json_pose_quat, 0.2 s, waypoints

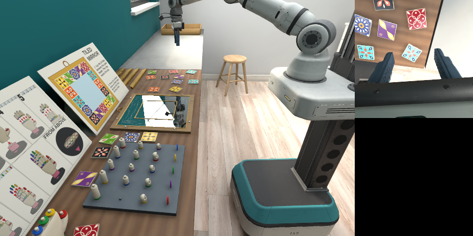R 595 -507 196, -1 1 -100, 11 -99 -1, 66. Base. Camera 608 867 502, 0 -85 -53, -100 2 -3
{"arm": {"position": [0.595, -0.507, 0.196], "rotation": [0.004, -0.998, -0.056, 0.005], "gripper": 0.066}, "base": [0.000, 0.000, 0.000]}

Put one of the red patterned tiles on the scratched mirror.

{"arm": {"position": [0.610, -0.514, 0.144], "rotation": [0.001, -0.998, -0.065, 0.003]}}
